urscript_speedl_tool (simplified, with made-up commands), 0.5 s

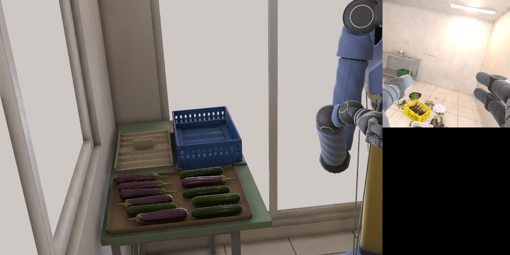R 519 518 1087, 24 -8 -97, -96 -17 -23, 107, tips 0 -69 177, 15 60 178, -15 60 178. Base. Camera 1765, -3 38 92, 100 7 0

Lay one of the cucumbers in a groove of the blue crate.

speedl(in_tool([0.053, 0.267, -0.072, -0.61, 0.03, -0.05]), a=5)
rq_move(138)
set_thumb([0.000, 0.028, 0.000])
set_index([0.000, -0.036, 0.000])
set_middle([0.000, -0.036, 0.000])
set_base([0.000, 0.000, 0.000])
